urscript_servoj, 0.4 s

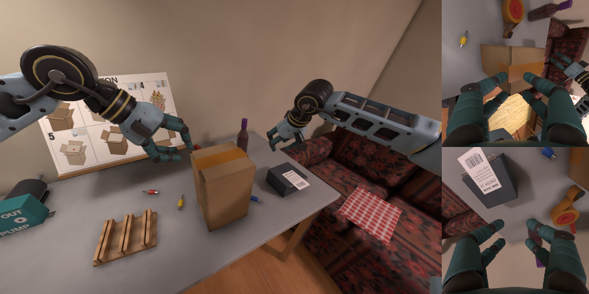R joints 114 63 -98 102 -94 83 135, 550 -312 222, 42 -5 -91, 11 99 0, 34, tips 19 -25 131, 19 25 131, -19 25 131, -19 -25 131. L joints 103 43 -70 106 -69 77 -3, 447 33 322, 19 -58 -79, 24 -75 61, 24, tips 19 20 131, 19 -20 131, -19 -20 131, -19 20 131. Torso joints 593. Base. Head -10 35. Camera 138 -15 530, 81 -14 -58, -17 -98 0
servoj([1.9880, 1.0990, -1.7089, 1.7733, -1.6479, 1.4545, 2.3519]) # right
rq_move(178) # right
set_thumb([0.019, -0.025, 0.131]) # right
set_index([0.019, 0.025, 0.131]) # right
set_middle([-0.019, 0.025, 0.131]) # right
set_ring([-0.019, -0.025, 0.131]) # right
servoj([1.8037, 0.7555, -1.2206, 1.8513, -1.2068, 1.3414, -0.0548]) # left
rq_move(201) # left
set_thumb([0.019, 0.020, 0.131]) # left
set_index([0.019, -0.020, 0.131]) # left
set_middle([-0.019, -0.020, 0.131]) # left
set_ring([-0.019, 0.020, 0.131]) # left
set_torso([0.593])
set_base([0.000, 0.000, 0.0000])
set_head([-0.1748, 0.6125])

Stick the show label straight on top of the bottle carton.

servoj([1.9886, 1.0982, -1.7089, 1.7739, -1.6482, 1.4561, 2.3531]) # right
rq_move(177) # right
set_thumb([0.019, -0.026, 0.131]) # right
servoj([1.8036, 0.7570, -1.2200, 1.8530, -1.2065, 1.3409, -0.0544]) # left
rq_move(202) # left
set_thumb([0.019, 0.019, 0.131]) # left
set_ring([-0.019, 0.021, 0.131]) # left
set_base([-0.003, 0.006, -0.0293])
